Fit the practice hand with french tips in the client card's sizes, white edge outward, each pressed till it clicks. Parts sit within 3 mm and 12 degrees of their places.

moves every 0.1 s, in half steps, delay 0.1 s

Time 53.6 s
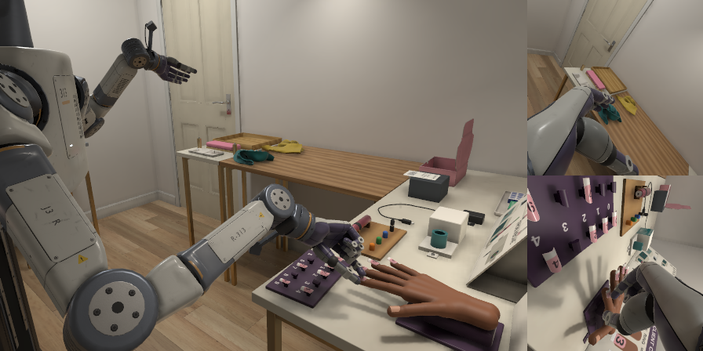C517 R545596399564560452551514585011t515529625i515566626m507544574r490541566l478539559e453570337 L434499579587534535539494408096t515512623i521394624m504394625r487393622l472396602e343539554

Ri500499500
hold
hold
R496498518502502498500t500498500i500502500
R490496540504502498500
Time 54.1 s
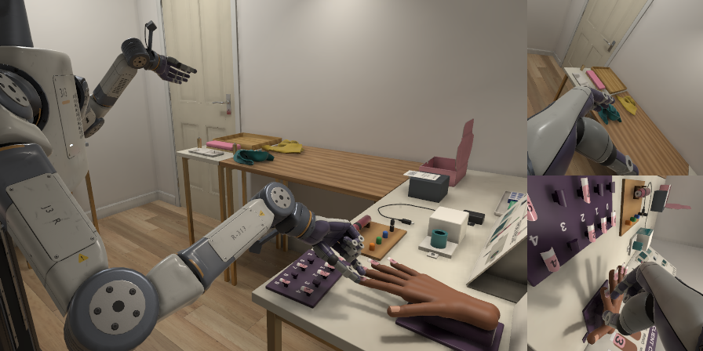C517 R545595399564560452551514585011t515529625i515565626m507544574r490541566l478539559e454570337 L433499579587534535539494408096t515512623i521394624m504394625r487393622l472396602e343539554

R484500564506504496500
R480506578508506494500
R475516590512508492500
R475522594512508492500
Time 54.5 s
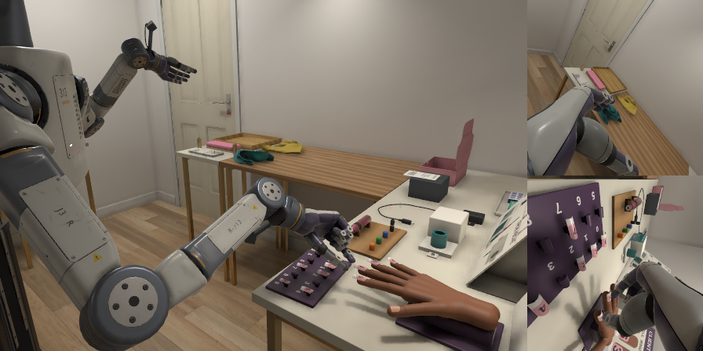C517 R542596412564561453555508583014t515527625i515567626m507544574r490541566l478539559e454574346 L433499579587534535539494408096t515512623i521394624m504394625r487393622l472396602e343539554

R478526584510506492500
R482528568508504494500e490518554
R488528546506504496500e492512534
R494524526504502498500
